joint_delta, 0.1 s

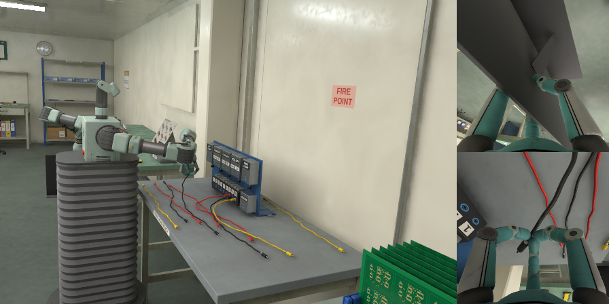R joints 80 26 -77 103 117 -114 -25, 500 -62 110, 10 10 -99, -75 67 0, 3, tips 0 -13 133, 7 5 132, -5 5 131. L joints 78 147 -106 112 -122 68 -136, -64 678 51, -2 25 -97, 3 -97 -25, 0, tips 0 7 146, 5 -6 146, -4 -6 145. Torso joints 373. Base. Camera -179 -2113 650, 40 90 -18, 91 -40 6

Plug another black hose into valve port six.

R501559498521497503574497t500503498i497497498m502498498 L497502504504500501501557t500463468i460527451m538526454 T501 B500500500
